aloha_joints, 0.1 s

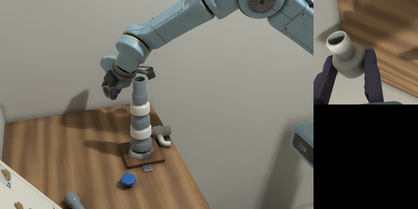R joints 11 49 -21 80 -1 34 -59, 675 -299 103, 29 -34 -89, -33 84 -43, 37. Torso joints 462. Base. Camera 825 607 625, -25 -81 -52, -95 30 0
[0.187, 0.856, -0.367, 1.394, -0.017, 0.589, -1.035, 0.51, 0.462, 0.000, 0.000, 0.000]

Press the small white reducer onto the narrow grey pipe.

[0.082, 0.828, -0.475, 1.424, -0.144, 0.667, -1.048, 0.38, 0.462, 0.000, 0.000, 0.000]
